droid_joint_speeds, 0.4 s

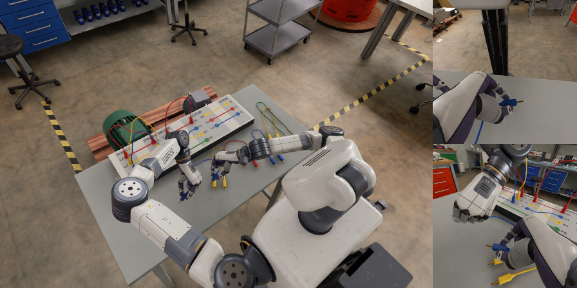R joints 45 45 -66 127 39 -51 68, 439 -4 81, -10 53 -84, 93 34 10, 3, tips 17 33 124, 16 57 125, 6 45 62, -11 43 56, -22 42 51. L joints 90 21 -110 80 125 -102 -86, 437 147 82, -17 51 -85, 90 43 8, 2, tips 16 -36 124, 16 -59 125, 7 -45 63, -11 -43 56, -22 -42 51. Torso joints 706. Base. Camera 14 331 1043, 46 -36 -81, -59 -81 2

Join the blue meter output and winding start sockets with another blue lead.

[0.38, 0.02, -0.06, 0.05, 0.17, -0.14, -0.56, 1.00, 0.000, 0.000, 0.000, 0.000, 0.000, 0.000, 0.000, 0.000, 0.000, 0.000, 0.000, 0.000, 0.000, 0.000, 0.000, 0.21, 0.32, 0.20, 0.33, -0.02, 0.44, 0.22, 1.00, 0.000, 0.000, 0.000, 0.000, 0.000, 0.000, 0.000, 0.000, 0.000, 0.000, 0.000, 0.000, 0.000, 0.000, 0.000, 0.000, 0.000, 0.000, 0.000]
